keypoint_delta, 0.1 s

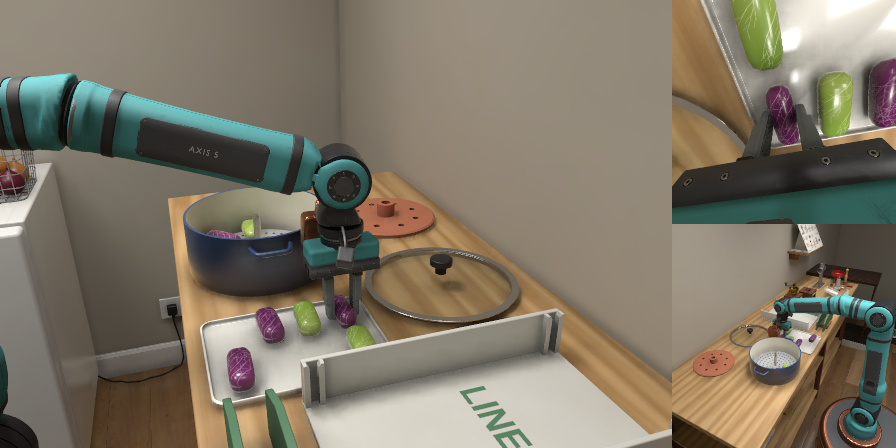R -1 494 810, 0 100 0, -95 0 -30, 30. Camera 1381, -1 39 92, 100 2 0

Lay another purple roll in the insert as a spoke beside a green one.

R499466501496501498505501501
